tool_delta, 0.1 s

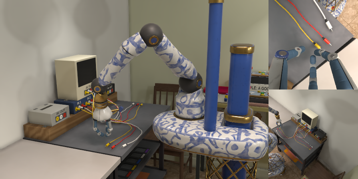R -152 543 1279, 4 98 17, -23 18 -96, 22, tips 0 -34 147, 10 6 146, -11 5 146. Base. Camera 608, 0 25 97, 100 2 0

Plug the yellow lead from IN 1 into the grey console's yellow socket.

R501498503500500501501t500500500i500501500m500500500 B500500500
